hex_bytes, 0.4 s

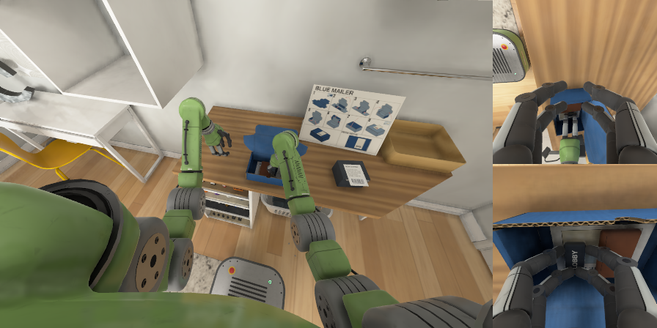R 141 693 465, 4 98 17, -97 0 24, 29, tips 19 -22 146, 18 23 146, -18 7 142, -18 -8 142. L -117 572 510, 29 95 14, 20 -21 96, 24, tips 18 20 147, 18 -20 146, -18 -20 146, -18 20 146. Base. Camera 724, -2 81 59, 100 3 0

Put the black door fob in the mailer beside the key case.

8067FE80C800800800B7F8007A18118008738168008348068007C380C800800800800800800CF3800800800800800800800800800800800800800800800
